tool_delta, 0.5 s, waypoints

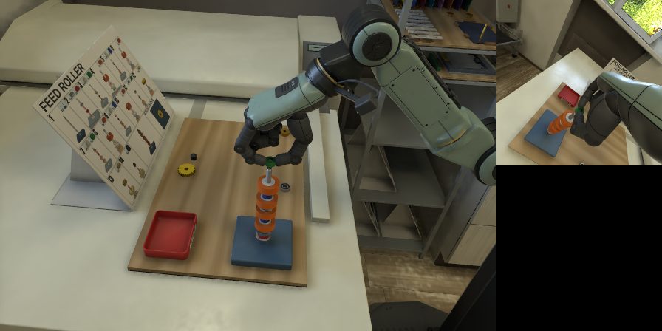R 51 437 534, -3 100 -1, -100 -3 3, 4, tips 22 39 128, 24 71 130, 8 54 76, -13 52 67. Base. Camera 663, 2 64 77, 100 -3 0

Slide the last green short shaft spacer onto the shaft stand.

R500499536500500501496t501507498i501495497m500499500r500500500 B500500500
